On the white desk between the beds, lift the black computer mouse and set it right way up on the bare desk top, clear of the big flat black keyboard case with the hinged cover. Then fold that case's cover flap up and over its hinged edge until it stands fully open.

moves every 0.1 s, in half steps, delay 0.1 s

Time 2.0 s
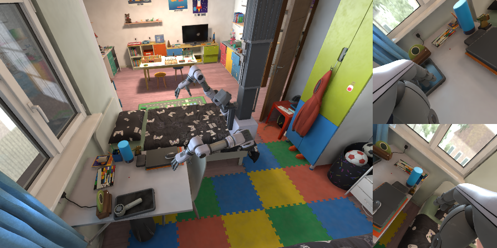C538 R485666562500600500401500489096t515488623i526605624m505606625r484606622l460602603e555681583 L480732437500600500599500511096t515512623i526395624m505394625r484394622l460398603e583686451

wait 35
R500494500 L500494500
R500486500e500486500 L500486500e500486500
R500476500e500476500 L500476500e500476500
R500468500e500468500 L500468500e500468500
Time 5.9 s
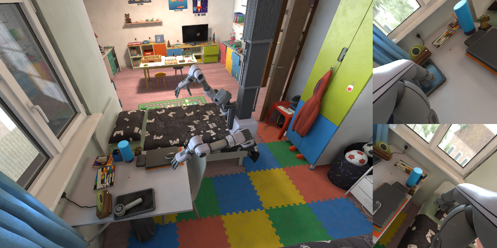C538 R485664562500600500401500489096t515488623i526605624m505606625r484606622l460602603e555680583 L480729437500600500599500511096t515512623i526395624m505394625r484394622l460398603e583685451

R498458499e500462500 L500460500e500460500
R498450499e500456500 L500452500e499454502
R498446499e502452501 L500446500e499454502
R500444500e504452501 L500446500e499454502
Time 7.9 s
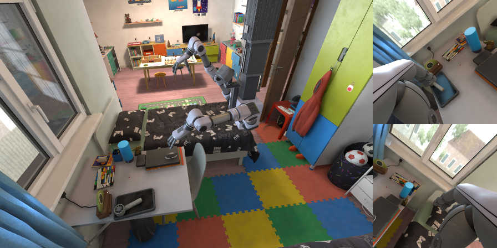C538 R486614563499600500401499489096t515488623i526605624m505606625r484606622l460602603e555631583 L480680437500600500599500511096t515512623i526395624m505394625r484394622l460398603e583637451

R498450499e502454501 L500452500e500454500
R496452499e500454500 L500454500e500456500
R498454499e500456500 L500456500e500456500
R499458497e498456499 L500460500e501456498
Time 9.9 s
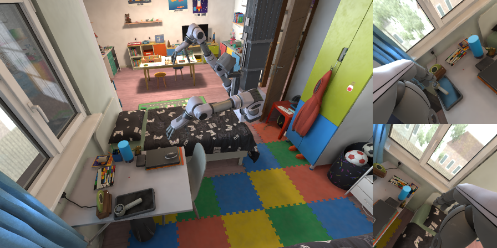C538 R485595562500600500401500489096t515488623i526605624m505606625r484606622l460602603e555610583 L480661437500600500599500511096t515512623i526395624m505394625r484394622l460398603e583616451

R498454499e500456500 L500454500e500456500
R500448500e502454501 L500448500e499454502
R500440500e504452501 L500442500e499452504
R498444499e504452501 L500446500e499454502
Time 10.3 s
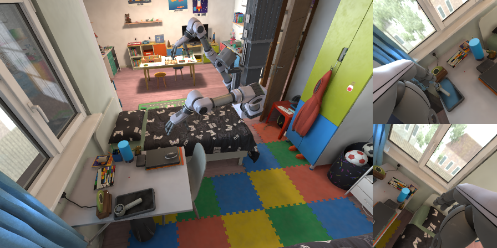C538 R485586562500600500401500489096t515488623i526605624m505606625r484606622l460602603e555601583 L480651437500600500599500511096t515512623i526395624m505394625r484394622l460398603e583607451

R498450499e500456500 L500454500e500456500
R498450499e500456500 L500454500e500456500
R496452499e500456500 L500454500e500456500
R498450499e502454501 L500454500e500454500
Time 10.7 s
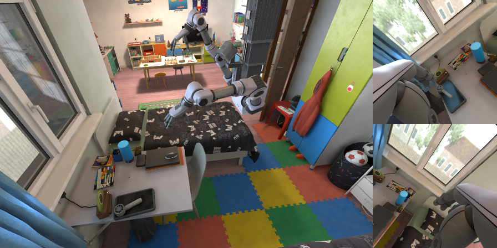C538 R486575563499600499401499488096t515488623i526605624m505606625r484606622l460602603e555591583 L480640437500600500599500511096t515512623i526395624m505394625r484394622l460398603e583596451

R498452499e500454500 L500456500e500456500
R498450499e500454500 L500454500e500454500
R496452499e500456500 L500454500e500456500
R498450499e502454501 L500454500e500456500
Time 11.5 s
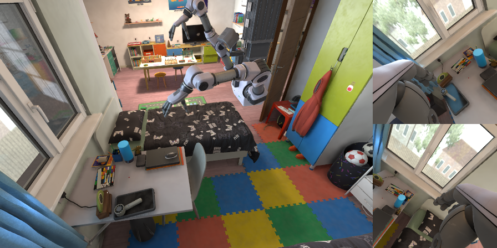C538 R485555562499600499401499488096t515488623i526605624m505606625r484606622l460602603e555571583 L480621437500600500599500511096t515512623i526395624m505394625r484394622l460398603e583576451

R498450499e502454501 L500454500e500456500
R498450499e502454501 L500454500e500454500
R498450499e500454500 L500454500e500454500
R496452499e500456500 L500454500e500456500
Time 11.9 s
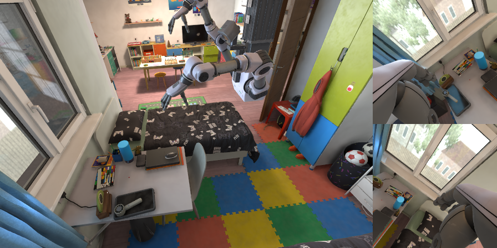C538 R486545563499600499401499489096t515488623i526605624m505606625r484606622l460602603e556561583 L480610437500600500599500511096t515512623i526395624m505394625r484394622l460398603e583566451

R498452499e500456500 L500454500e500456500
R498450499e500454500 L500452500e500454500
R498454499e500456500 L500458500e500456500
R498462499e498458499 L500466500e501458498
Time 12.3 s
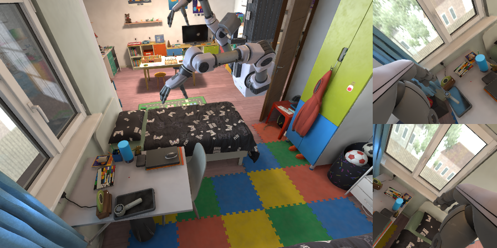C538 R485535563499600500401499489096t515488623i526605624m505606625r484606622l460602603e555551583 L480600437500600500599500511096t515512623i526395624m505394625r484394622l460398603e583556451

R499472497e499466497 L500474500e501466498
R499482497e501478498 L500482500e501480498
R500492500 L500492500
hold
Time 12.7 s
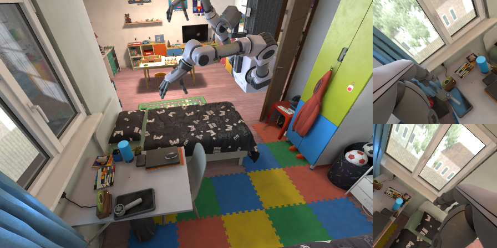C538 R485529562500600500401500489096t515488623i526605624m505606625r484606622l460602603e555544583 L480595437500600500599500511096t515512623i526395624m505394625r484394622l460398603e583549450

hold
hold
hold
B503501504
B509502513
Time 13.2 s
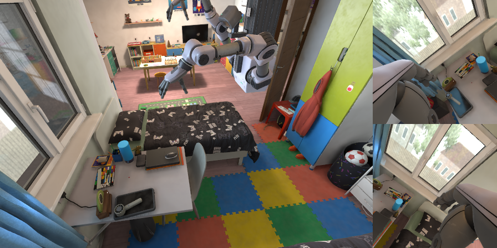C538 R485528562500600500401500489096t515488623i526605624m505606625r484606622l460602603e555544583 L480594437500600500599500511096t515512623i526395624m505394625r484394622l460398603e583549451

B517504525
B524506536
B532508546
B538510554
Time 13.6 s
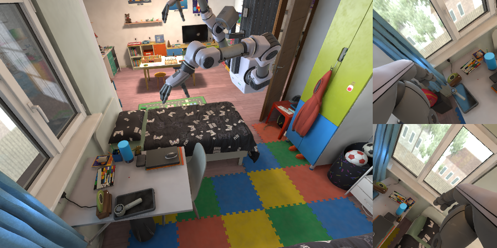C538 R478528549500600500402500480096t515488623i526605624m505606625r484606622l460602603e548544576 L483594424500600500598500519096t515512623i526395624m505394625r484394622l460398603e585549446

B544512564
B548514571
B550514574
B553515579
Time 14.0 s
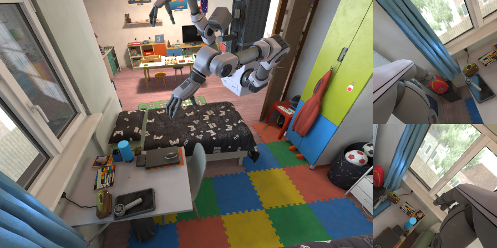C538 R464528515500600500407500462096t515488623i526605624m505606625r484606622l460602603e529544557 L493594393500600500593500538096t515512623i526395624m505394625r484394622l460398603e589549435

B554516580
B555517582
B555517581
B551515575
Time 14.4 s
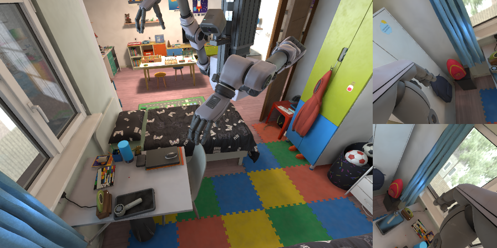C538 R458528470500600500419500441096t515488623i526605624m505606625r484606622l460602603e510544526 L514594358500600500581500559096t515512623i526395624m505394625r484394622l460398603e597549422

B548514572
B545512567
B540511559
B534509550
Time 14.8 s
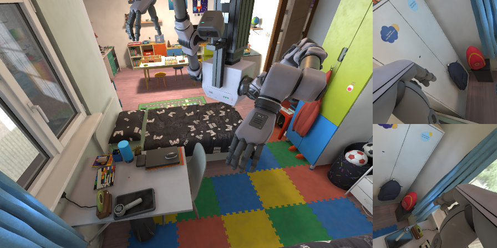C538 R460528431500600500433500426096t515488623i526605624m505606625r484606622l460602603e500544495 L539594333500600500567500574096t515512623i526395624m505394625r484394622l460398603e607549412

B528507541
B520505530
B512503518
B505501508
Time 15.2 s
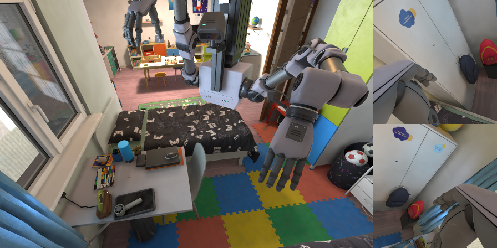C538 R465528410500600500442500419096t515488623i526605624m505606625r484606622l460602603e497544477 L554594322500600500558500581096t515512623i526395624m505394625r484394622l460398603e614549408

hold
hold
hold
R500500500
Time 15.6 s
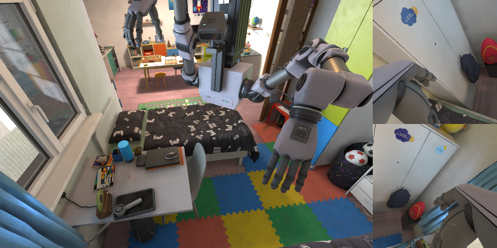C538 R466528409500600500442500418096t515488623i526605624m505606625r484606622l460602603e497544475 L555594322500600500558500582096t515512623i526395624m505394625r484394622l460398603e614549407

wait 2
Rm500499500
Rm500485500r501492501l500499501
Rm500453485r503462496l504480506
Rm500446465r505438470l511449497
Ri500499500m500461454r504449450l512440470
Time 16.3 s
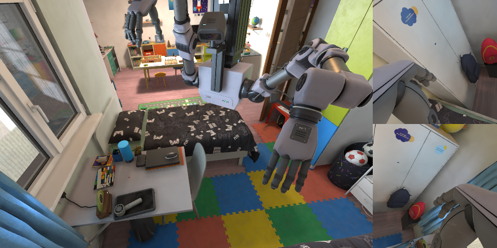C538 R466528409500600500442500418085t515488623i526605624m505570617r486578621l463588608e497544475 L555594321500600500558500582096t515512623i526395624m505394625r484394622l460398603e614549407

Rm500484466r501476457l507462452
Rr500496478l502488465
Ri500501500r500499493l500500486
Rr500500495l500500496
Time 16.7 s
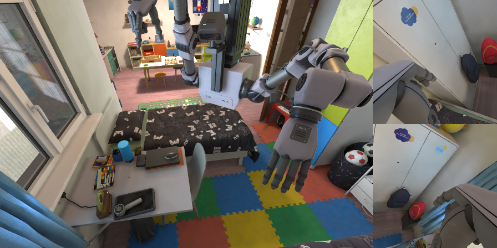C538 R466528409500600500442500418071t515488623i526604624m505544575r489539571l473537563e497544475 L555594321500600500558500582096t515512623i526395624m505394625r484394622l460398603e614549407

Rm500500499r500501496l500501497 Lt505497501i500497499m500499500
Lt534476501i501487494m500492499r500497499
Lt556446489i502478488m500478495r499488496l499496497
Lt551421468i504469477m500466486r498476488l498492495
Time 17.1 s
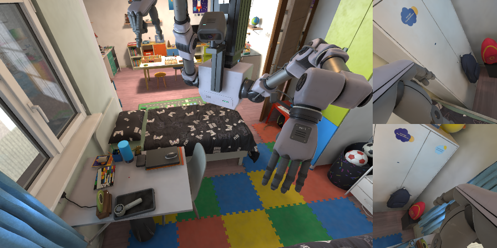C538 R466528409500600500442500418072t515488623i526605625m505544574r489540566l473538560e497544475 L555594321500600500558500582096t539498625i527386621m505388625r484392621l460398603e614549407

Lt513414454i503476480m500469484r497473484l497486488
Lt484437463i502487488m500482488l496484485
Li501494494m500490491r499488490l498489490
Lt487490496i500499498m500496496
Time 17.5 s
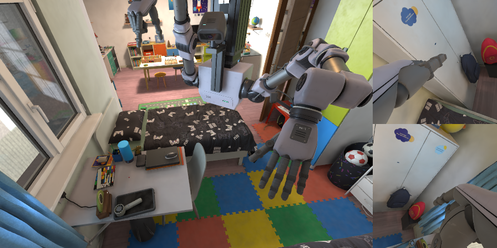C538 R466528409500600500442500418072t515488623i526605625m505544574r489540566l473538560e497544475 L555594321500600500558500582032t566403577i530360601m505353608r481362605l457384592e614549407

Lt494502505i499506506m500523514r501506505l500499499
Lt493511513i498517514m500580515r505554521l505523514
Lt486517516i497522515m500604475r509596496l514565509
Lt479517513i498517510m500574441r507586453l516578474
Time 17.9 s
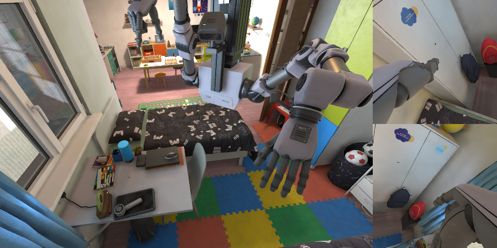C538 R466528409500600500442500418072t515488623i526605625m505544574r489540566l473538560e497544475 L555594321500600500558500582000t554405585i528374614m505410625r484396621l460397601e614549407

Lt482513506m500527448r503545442l510553453
Li500502500
Lt497504501i500501500m500500494r500500490l500501486
Lt498502501i500499499r500499494l500500494
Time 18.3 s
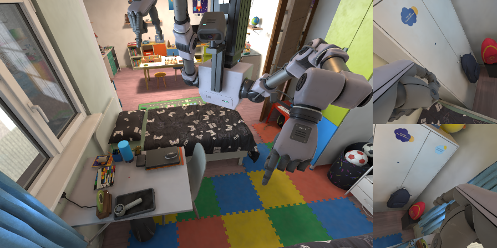C538 R466528409500600500442500418072t515488623i526605625m505544574r489540566l473538560e497544475 L555594321500600500558500582000t534421594i526391623m505460565r489464564l474465560e614549407

R492508491500498500500t500503501i500497501e488512486 Ll500499496
R479522479499494497500t500507501i499493501e476522478 Lt499500500r500499497l500499497
R462542463500490494500t500509501i499490501e462532469
R447558450499486491500t500510500i499490500e452538466
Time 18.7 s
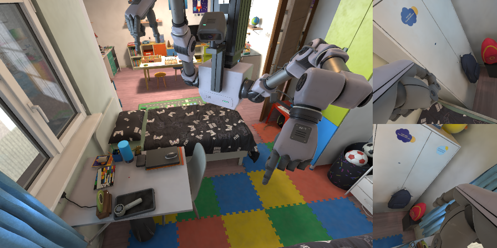C538 R463531406501600500445500417063t515493624i525599626m505544574r489540566l473538560e495546472 L555594321500600500558500582000t532422595i526393624m505460564r489463559l473464555e614549407

R440568443499486491500t500510499i499491498e448544465
R440574445499486491500t500511493i499491493e450548467
R439578447497486491500t500506495i500496496e449552469
R440582450497486491500t500504495i500497496e451556470
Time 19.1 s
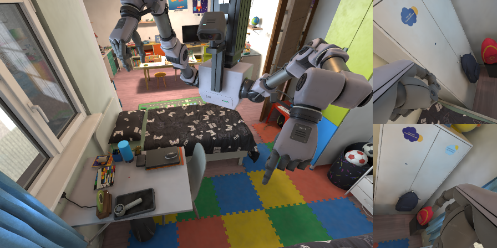C538 R451546395508600499454503411042t515507621i524585621m505544574r489540566l473538560e485555465 L555594321500600500558500582000t532422595i526393624m505460564r489462559l473464555e614549407

R443584455496488492500t500507500i499493499m500500499r500500499l500500499e452560472
R444586457496490492500t500500498i500499498m500500501r500499500e456562473
R447586462496490492500t500503500i500497500m500500499r500500499
R446588466495492494500t500508499i499492499m500500497r500500497l500500498
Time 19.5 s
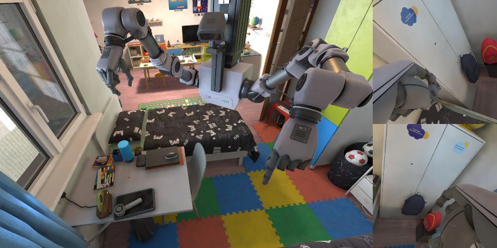C538 R439564385514599498462504408037t515511618i524582619m505544574r489540566l473538559e475567460 L555594321500600500558500582000t532422595i526393624m505460564r489462559l473464555e614549407

R447594469495492494500t500498499i500501499m500500501r500501500l500500501
R452594472495492494500m500500502r500500501l500500501
R455596477495492494500t500494499m500500502r500500502
R454600481495494494500
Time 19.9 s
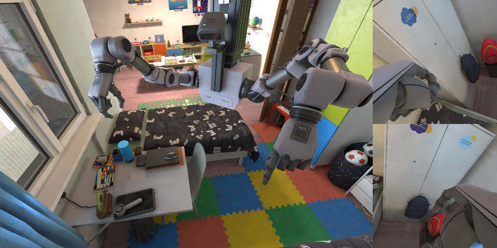C538 R428584379519598496468502405037t515510617i524582618m505544574r489540566l473538560e467581456 L555594321500600500558500582000t532422595i526393624m505460564r489462559l473464555e614549407

R455600484495494496500
R456602488497494497500
R461602492497496497500
R461602496497496497500
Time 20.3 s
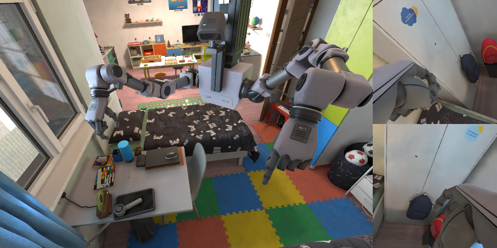C538 R419606376522597495473501404039t515509617i524583618m505544574r489540566l473538560e460597455 L555594321500600500558500582000t532422595i526393624m505460564r489462559l473464555e614549407

R464604501494496498500
R465606504494496498500
R470604509
R471604512498498499500
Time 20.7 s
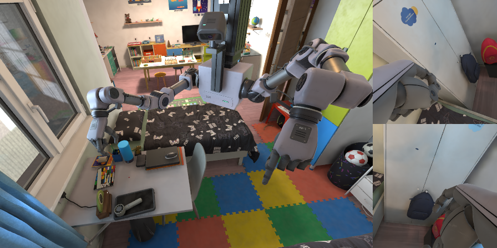C538 R412628376524597492475498403039t515509617i524583618m505544574r489540566l473538560e455614456 L555594321500600500558500582000t532422595i526393624m505460564r489462559l473464555e614549407

R474606517496498499500
R475606519496498501500
R478604522497498501500
R479602527499498502500
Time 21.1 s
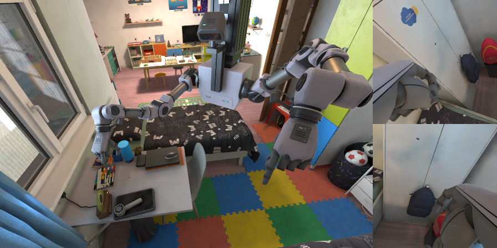C538 R406651379524597490477496403039t515509617i524583618m505544574r489540566l473538560e453630460 L555594321500600500558500582000t532422595i526393624m505460564r489462559l473464555e614549407

R481602532497498501500
R485602535497498501500
R488602538499498502500
R490604543499498504500
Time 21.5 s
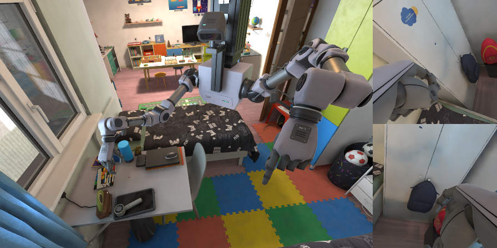C538 R402672386523597490478495403039t515509617i524583618m505544574r489540566l473538560e452645467 L555594321500600500558500582000t532422595i526393624m505460564r489462559l473464555e614549407

R494600546499496504500
R495596549499496504500
R496594551501498504500
R501596557501498504500
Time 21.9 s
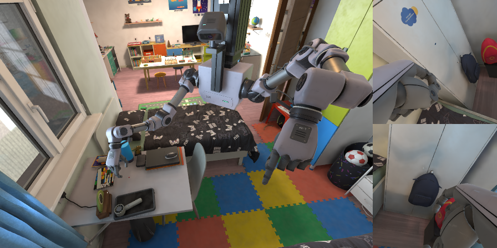C538 R401694396520597489481493402039t515509617i524583618m505544574r489540566l473538560e453660477 L555594321500600500558500582000t532422595i526393624m505460564r489462559l473464555e614549407

R504594560501496504500
R507590563501496504500
R509586564500496506500
R512584567500496506500
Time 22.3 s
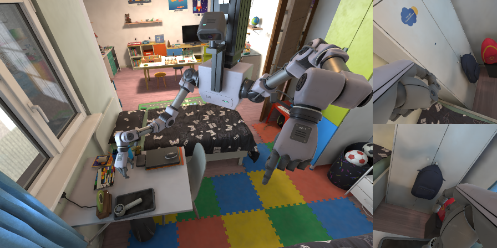C538 R402713409517598490484493402039t515509617i524583618m505544574r489540566l473538560e455672489 L555594321500600500558500582000t532422595i526393624m505460564r489462559l473464555e614549407

R515582572503496505500
R518580575503494505500
R522578576502494507500
R524572577502494507500
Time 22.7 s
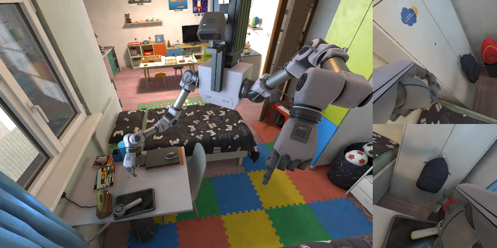C538 R405731425513599492488494401039t515509617i524583618m505544574r489540566l473538560e460682504 L555594321500600500558500582000t532422595i526393624m505460564r489462559l473464555e614549407

R528568578502492507500
R528564582502492507500
R534562584503492505500
R536558585503490505500
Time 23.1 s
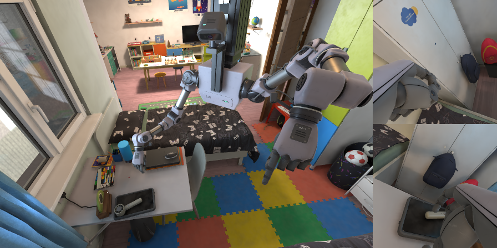C538 R411745442508600494493495400039t515509617i524583618m505544574r489540566l473538560e465689520 L555594321500600500558500582000t532422595i526393624m505460564r489462559l473464555e614549407

R540554586503490505500
R543550589503490505500
R547544589503490505500
R551540590503488505500
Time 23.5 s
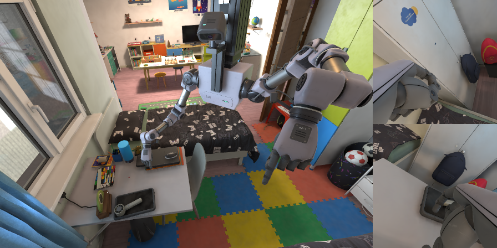C538 R419756461504600497501496400039t515509617i524583618m505544574r489540566l473538560e471691538 L555594321500600500558500582000t532422595i526393624m505460564r489462559l473464555e614549407

R554536587503488505500
R556532587503486503500
R560526588501486503500
R562520589501486503500
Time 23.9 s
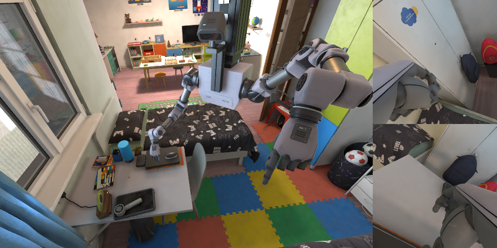C538 R431764480501600499510499401039t515509617i524583618m505544574r489540566l473538560e478689556 L555594321500600500558500582000t532422595i526393624m505460564r489462559l473464555e614549407

R563516585502486501500
R562510576502486501500
R555506566502488501500
R546502552501490498500
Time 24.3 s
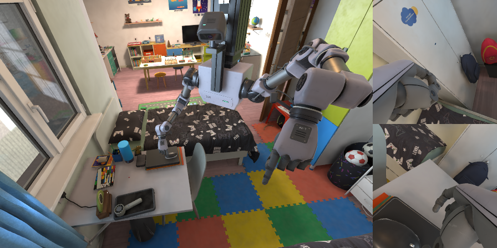C538 R444766497499600500520500402039t515509617i524583618m505544574r489540566l473538560e484683573 L555594321500600500558500582000t532422595i526393624m505460564r489462559l473464555e614549407

R530500532501494498500
R512500514
hold
hold
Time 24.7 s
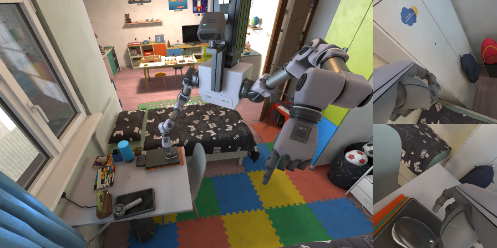C538 R450767503500600500524500403039t515509617i524583618m505544574r489540566l473538560e486678580 L555594321500600500558500582000t532422595i526393624m505460564r489462559l473464555e614549407

hold
R500522500
R500544500500498500500
R501554498
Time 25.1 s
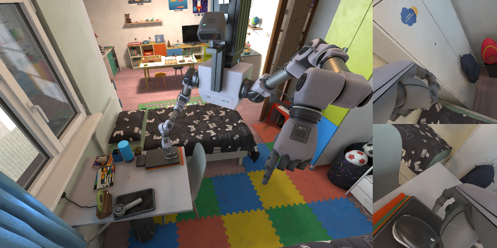C538 R450770503500600500524500403039t515509617i524583618m505544574r489540566l473538560e486679579 L555594322500600500558500582000t532422595i526393624m505460564r489462559l473464555e614549407

R500554500
R500544500
R501532498
R500522500
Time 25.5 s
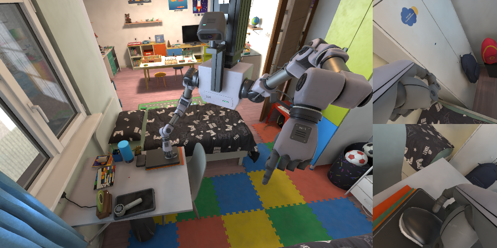C538 R450780503500600500525500403039t515509617i524583618m505544574r489540566l473538560e488685572 L555594321500600500558500582000t532422595i526393624m505460564r489462559l473464555e614549407

R500516500
R500512500
R500508500i500501500
hold
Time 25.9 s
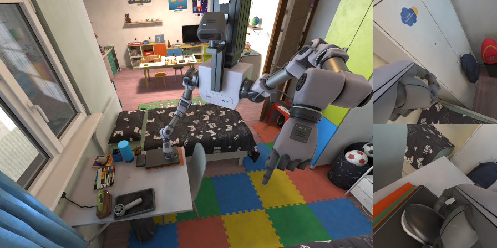C538 R450782503500600500525500403039t516509616i524583618m505544574r489540566l473538560e489686569 L555594322500600500558500582000t532422595i526393624m505460564r489462559l473464555e614549407

Ri500501500
R502508501t499500500
hold
Rt499502498i500498498
Rt500504500i500497500m500500499
R500508500t500507499i499493499m500500497r500500497l500500498
Rt500508499i499492499
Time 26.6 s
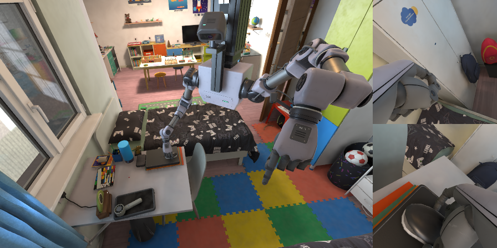C538 R450783503500600500525500403037t515511615i524582616m505544574r489540566l473538559e489686569 L555594321500600500558500582000t532422595i526393624m505460564r489462559l473464555e614549407

Rm500500497r500500497l500500497
R502508501t500503500i500498500m500500497r500500497
R501510503i500498500m500500497l500500498
R501510503t501503500i500498499m500500497r500500497l500500498
R501512503
